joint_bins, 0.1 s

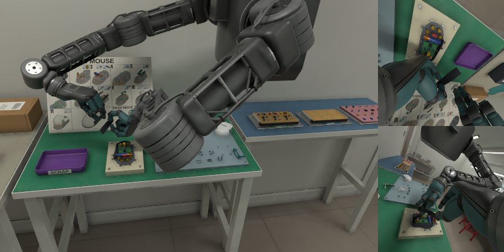R joints 72 7 -91 43 132 -110 -114, 466 -41 156, -42 7 -91, -82 39 41, 3, tips 15 34 125, 16 59 126, 6 43 74, -10 40 66. L joints 59 27 -105 115 -1 -58 -91, 442 -72 117, 84 -54 -3, 9 8 99, 4, tips 17 -32 107, 18 -59 107, 7 -43 70, -10 -41 61. Torso joints 422. Base. Camera 355 782 587, -20 -84 -50, -98 20 5

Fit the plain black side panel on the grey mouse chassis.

127 128 128 128 127 129 127 7 128 128 128 128 128 128 128 128 128 128 128 128 128 128 128 128 128 128 128 6 128 128 128 128 128 128 128 128 128 128 128 128 128 128 128 128
